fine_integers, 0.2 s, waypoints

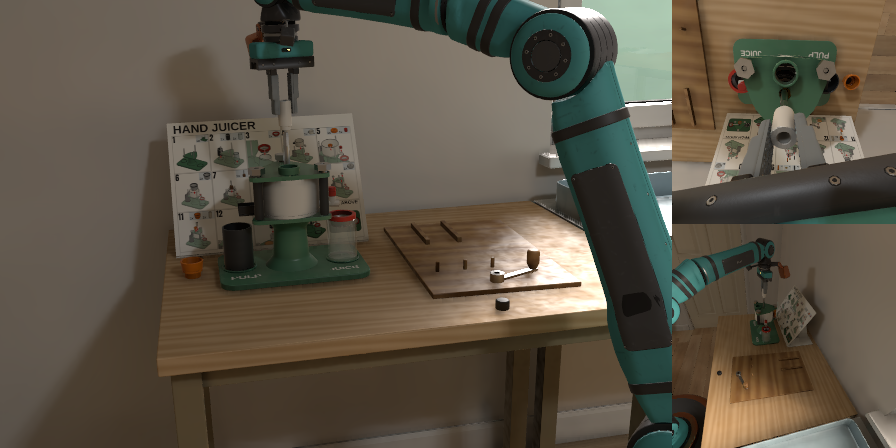R 678 437 324, -1 0 -100, -17 99 0, 24. Camera -672 712 505, 92 -25 -29, -27 -96 -3
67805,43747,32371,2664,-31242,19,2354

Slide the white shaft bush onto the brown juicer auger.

67845,43779,30512,2663,-31252,19,1593
